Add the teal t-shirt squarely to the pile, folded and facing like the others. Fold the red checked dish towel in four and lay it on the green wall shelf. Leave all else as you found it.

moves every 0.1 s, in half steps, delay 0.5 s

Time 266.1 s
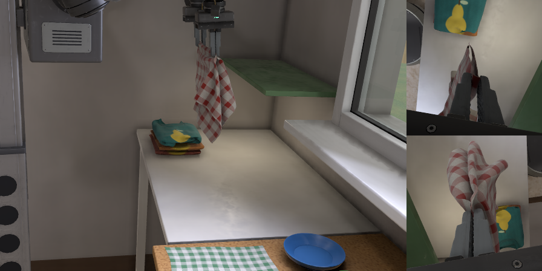C519 R512557616510599503404511476002e511467556 L501556660510599503596490524010e452471699

L498500500
hold
hold
hold
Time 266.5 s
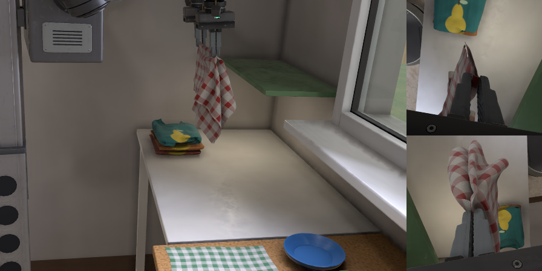C519 R513557616510599503404510476002e511467556 L501557660510599503596490524010e452471699

hold
hold
hold
hold
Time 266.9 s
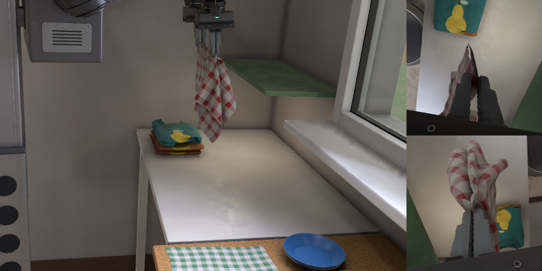C519 R512557616510599503404510476002e511467556 L501557660510599503596490524010e452471699

hold
hold
hold
R502506482 L504502482498502498500
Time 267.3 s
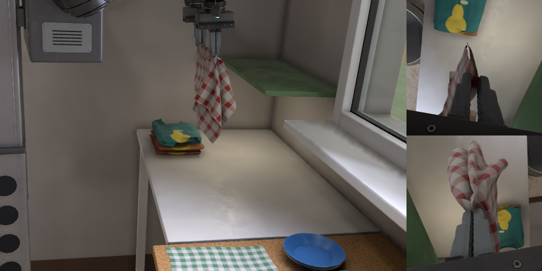C519 R512557616510599503404510476002e511467556 L501557660510599503596490524010e452471699

R505512462500502498500 L509506463494502497500
R507516446500504498500 L511508449494504497500
R508516443500504498500 L513508445494504497500
R508518441500504500500 L514510443495504495500
R506520440500504498500 L512512441493504495500e519508476
R506522440498504498500 L512512441492506497500e520508474
R506522438498504498500 L514512439492506497500e522512473
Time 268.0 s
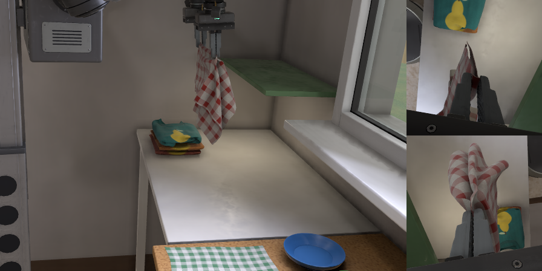C519 R513558613511599503404511476002e512468553 L502557657511599501597489524010e453472698

R509524435500504500500 L515514435492506497500e524516471
R509526433500504500500 L515516433492504497500e524516471
R509526431500504498500 L515516431492504497500
R509526433498504498500 L515516433492504497500
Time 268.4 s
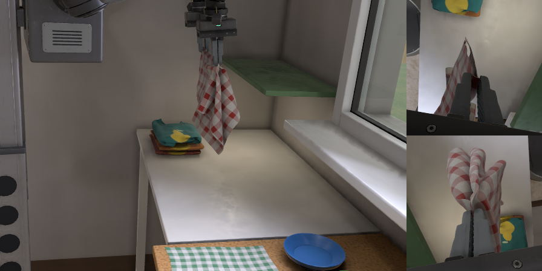C519 R514561601512599503403512479002e516470543 L504560646513599497597488522010e457474693

R509528433498504500500e508516441 L515518433490504497500
R509528433500504500500e504518438 L515518433490504497500
R509528433e503520436 L515518433492504497500
R509530433500504500500 L513520431492504499500
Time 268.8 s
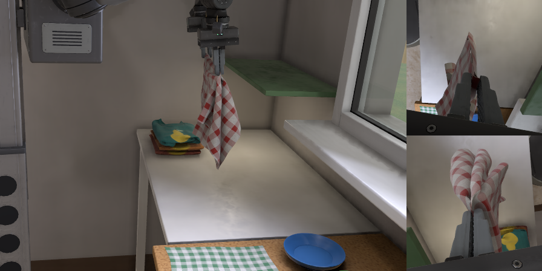C519 R516567587513599503403513482002e519474529 L508563632515598490597487518010e463477685

R511530433 L513518433492504499500
R511532435 L513520435492504499500
R511530437498502500500 L515520437492502497500
R508532439 L512522439494502497500
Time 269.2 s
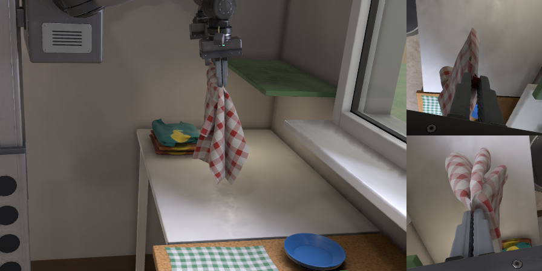C519 R518572573513599502402514484002e521478516 L511566618516597484598486516010e468482678

R508530441 L512520441494502499500e514516457
R508530443500502498500 L512520441494502499500
R509528445 L511518445494502499500
R509528449500502500500e487522450 L509518449494502497500
